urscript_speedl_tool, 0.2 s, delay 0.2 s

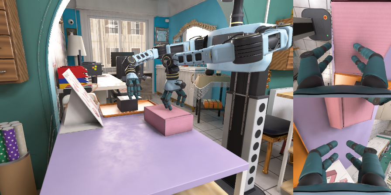R -67 200 884, 18 76 -63, 25 -65 -72, 20, tips 18 -18 131, 19 18 131, -19 18 131, -19 -18 131. L 137 233 808, 10 99 5, -90 11 -43, 50, tips 19 34 131, 19 -33 131, -19 -33 131, -19 33 131. Base. Camera 1130, 0 23 97, 100 1 0

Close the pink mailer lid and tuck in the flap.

speedl(in_tool([0.099, -0.202, -0.199, -0.29, -1.43, 1.49]), a=5) # right
rq_move(210) # right
set_thumb([0.000, 0.000, 0.000]) # right
set_index([0.000, 0.000, 0.000]) # right
set_middle([0.000, 0.000, 0.000]) # right
set_ring([0.000, 0.000, 0.000]) # right
speedl(in_tool([-0.001, -0.001, 0.002, 0.00, 0.00, 0.00]), a=5) # left
rq_move(135) # left
set_thumb([0.000, 0.000, 0.000]) # left
set_index([0.000, 0.000, 0.000]) # left
set_middle([0.000, -0.005, 0.001]) # left
set_ring([0.000, 0.000, 0.000]) # left
set_base([0.000, 0.000, 0.00])
